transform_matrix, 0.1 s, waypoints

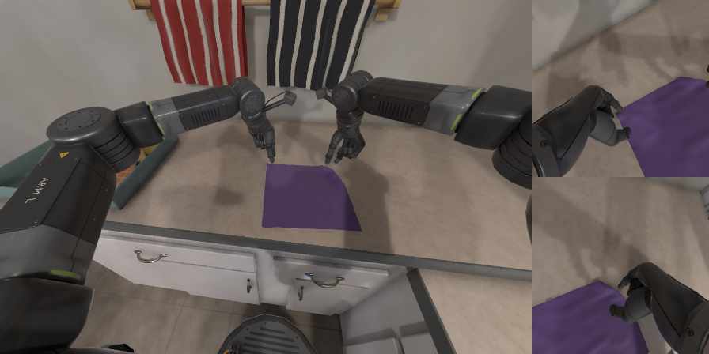R 576 -141 66, -24 27 -93, 58 -73 -36, 21, tips 15 22 125, 15 72 126, 6 43 74, -10 40 66, -22 39 59. L 571 57 66, -27 -25 -93, -96 -2 28, 21, tips 15 -22 124, 15 -72 126, 6 -43 74, -10 -40 66, -22 -39 60. Base. Head 8 42. Camera 94 12 430, 71 10 -69, 14 -99 -1
right matrix: 0.777 0.580 -0.244 0.576 0.629 -0.730 0.267 -0.141 -0.024 -0.361 -0.932 0.066; gripper: 0.021; thumb: 0.015 0.022 0.125; index: 0.015 0.072 0.126; middle: 0.006 0.043 0.074; ring: -0.010 0.040 0.066; little: -0.022 0.039 0.059
left matrix: 0.085 -0.959 -0.271 0.571 -0.968 -0.015 -0.250 0.057 0.236 0.284 -0.929 0.066; gripper: 0.021; thumb: 0.015 -0.022 0.124; index: 0.015 -0.072 0.126; middle: 0.006 -0.043 0.074; ring: -0.010 -0.040 0.066; little: -0.022 -0.039 0.060
base: 0.000 0.000 0.000
head: 0.139 0.732

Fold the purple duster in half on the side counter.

right matrix: 0.777 0.583 -0.239 0.576 0.629 -0.729 0.268 -0.141 -0.018 -0.358 -0.933 0.072; gripper: 0.022; thumb: 0.015 0.021 0.125; index: 0.014 0.071 0.126; ring: -0.010 0.040 0.065; little: -0.021 0.039 0.059
left matrix: 0.083 -0.960 -0.266 0.569 -0.968 -0.014 -0.249 0.057 0.236 0.279 -0.931 0.072; thumb: 0.015 -0.021 0.124; index: 0.015 -0.071 0.126
base: 0.000 -0.001 0.000
head: 0.146 0.730
